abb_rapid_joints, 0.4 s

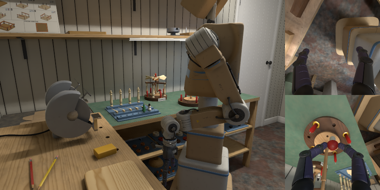R joints 88 123 -108 106 -61 3 -28, 119 -603 902, 20 7 -98, -19 98 3, 26, tips 0 -21 146, 0 21 146. L joints -34 -8 1 114 30 -78 55, 129 290 705, 0 0 -100, 0 -100 0, 126, tips 0 75 146, 0 -74 147. Torso joints 559. Base. Camera -61 1033 1263, 38 -89 -24, -92 -39 -1
T_ROB_R: MoveAbsJ [88.3,122.6,-107.6,106.3,-61.1,2.7,-28.1], vmax, fine, tool0;
T_ROB_R: g_MoveTo 26.0;
T_ROB_R: Set_thumb [0.0,-21.2,145.8];
T_ROB_R: Set_index [0.0,21.4,146.5];
T_ROB_L: MoveAbsJ [-33.6,-7.8,0.9,114.1,30.2,-78.0,55.2], vmax, fine, tool0;
T_ROB_L: g_MoveTo 126.1;
T_ROB_L: Set_thumb [0.0,74.6,146.0];
T_ROB_L: Set_index [0.0,-74.1,146.5];
Set_torso [559.2];
Set_base [0.0,0.0,0.0];

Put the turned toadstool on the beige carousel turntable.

T_ROB_R: MoveAbsJ [89.8,117.0,-113.4,99.6,-56.3,2.6,-28.7], vmax, fine, tool0;
T_ROB_R: g_MoveTo 11.0;
T_ROB_R: Set_thumb [0.0,-11.4,142.7];
T_ROB_R: Set_index [0.0,8.1,142.0];
T_ROB_L: MoveAbsJ [-33.6,-8.0,1.2,114.0,30.0,-78.0,55.1], vmax, fine, tool0;
